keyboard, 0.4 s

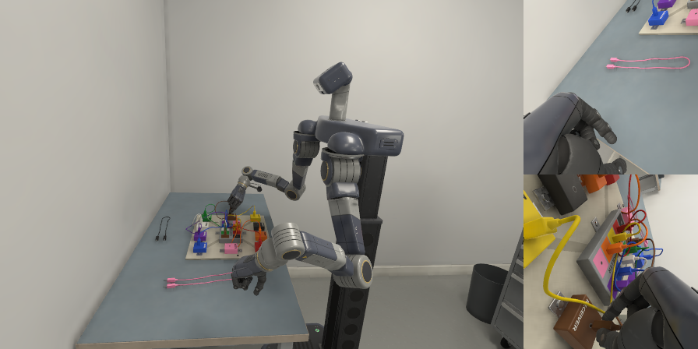R -135 621 1441, -52 85 -9, 11 -4 -99, 1, tips 15 35 124, 16 57 125, 7 45 63, -10 43 56, -22 42 51. L -3 520 669, 6 99 12, 88 0 -48, 9, tips 14 -30 124, 15 -64 125, 6 -44 74, -10 -40 66, -21 -39 60. Base. Camera 1485, 1 27 96, 100 -5 0

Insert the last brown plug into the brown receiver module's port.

R> a1 f4 w1 x1 thumb 1 3 -2 index 0 -3 -2 little 0 0 -1 L> x1
